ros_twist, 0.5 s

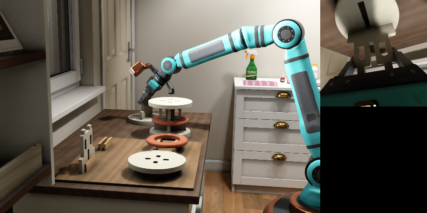R 910 17 110, 62 4 -79, -9 100 -1, 96. Camera -46 1871 515, 42 -89 -21, -90 -43 1

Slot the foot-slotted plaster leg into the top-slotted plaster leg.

twist: {linear: {x: -0.004, y: -0.001, z: 0.012}, angular: {x: 0.00, y: 0.00, z: 0.00}}
gripper: {position: 0.110}
